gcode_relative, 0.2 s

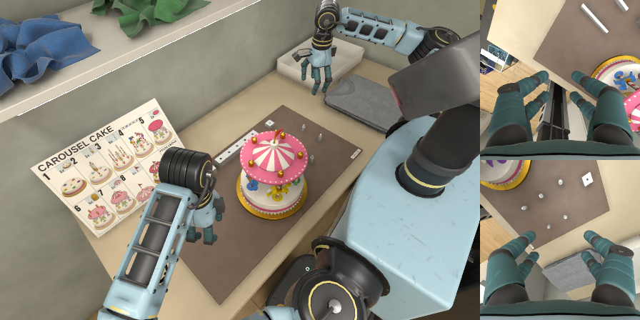R 427 -390 1118, 0 0 -100, 82 -57 0, 70, tips 19 -43 131, 19 43 131, -19 43 131, -19 -43 131. L 342 220 1118, 0 0 -100, 51 -86 0, 32, tips 19 24 131, 19 -24 131, -19 -24 131, -19 24 131. Base. Camera 108 334 1664, 43 -44 -79, -76 -65 -6

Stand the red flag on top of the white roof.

M2
